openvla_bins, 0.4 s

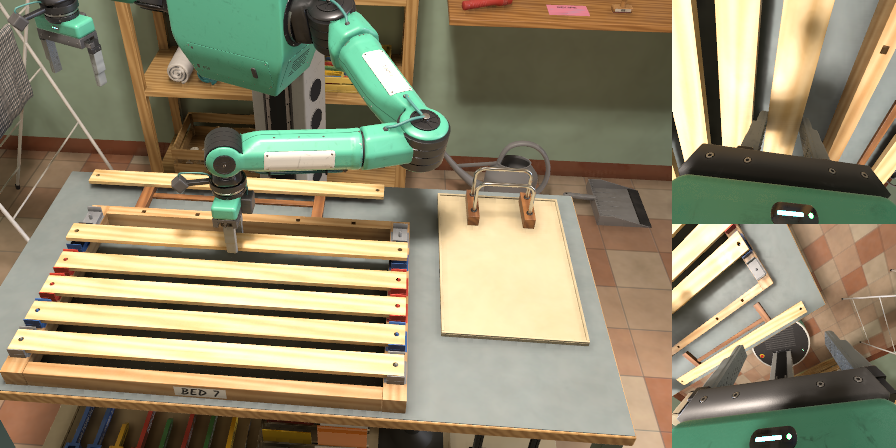R -524 -308 1420, 1 76 66, -89 -30 35, 110. L -203 28 1403, 0 76 65, 9 -65 76, 44. Base. Camera 1012, 0 -76 -65

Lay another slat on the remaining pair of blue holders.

128 128 128 128 128 128 255 128 133 132 128 128 128 80 128 128 128
